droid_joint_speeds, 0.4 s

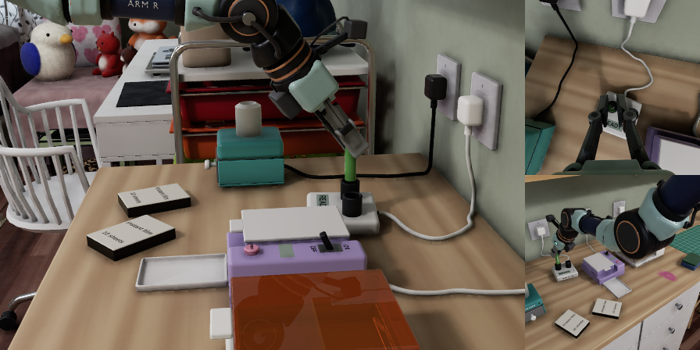R joints -1 28 56 11 -47 162, 631 46 110, 59 15 -79, 25 -97 0, 13. Torso joints 460. Camera 460 -818 373, 5 94 -33, 100 -7 -3

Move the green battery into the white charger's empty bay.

[0.02, -0.01, 0.02, 0.01, -0.01, -0.02, 1.00, 0.000]
